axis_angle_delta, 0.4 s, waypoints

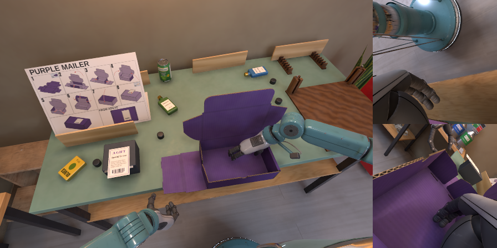R 454 -36 817, 14 1 -99, 3 100 1, 80, tips 14 -1 125, 21 94 125, 4 95 125. L 336 305 828, 81 -1 -58, 45 64 62, 51, tips 15 -14 125, 21 -80 125, 5 -80 125. Base. Camera 143 228 1517, 59 -8 -81, -18 -98 -4

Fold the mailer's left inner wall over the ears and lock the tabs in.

right position: -0.1 -0.2 -0.8; rotation: -0.97 0.23 -0.12 1.1; gripper: 8.2; thumb: 0.1 -0.1 0.0; index: 0.0 0.1 0.0; middle: 0.0 0.0 0.0
left position: 2.2 -0.4 -2.2; rotation: 0.50 -0.78 -0.37 14.9; gripper: 5.2; thumb: 0.0 0.0 0.0; index: 0.0 0.0 0.0; middle: 0.0 0.1 0.0
base: 0.0 0.0 0.0
